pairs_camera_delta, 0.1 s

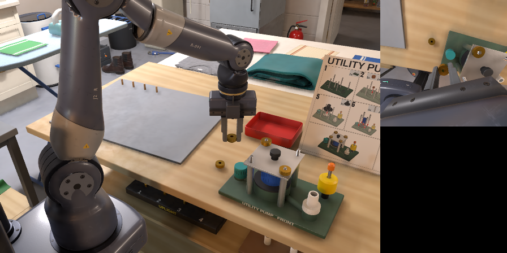R 107 25 901, 5 85 53, 100 0 -8, 24. Base. Camera 651, -4 -85 -53

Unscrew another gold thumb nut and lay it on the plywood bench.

position x=-25 y=+34 z=+30 rotation rx=+0.9 ry=+16.3 rz=+10.4 grip=-24
